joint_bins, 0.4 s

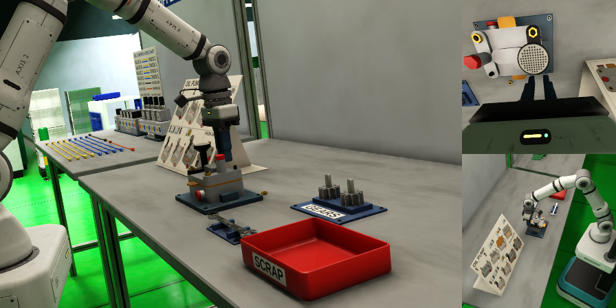R joints -27 29 98 0 53 13, 543 252 88, 0 0 -100, -26 97 0, 17. Torso joints 442. Camera 355 -971 301, 16 97 -17, 97 -18 -13

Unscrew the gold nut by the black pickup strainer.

126 120 141 128 123 130 40 128
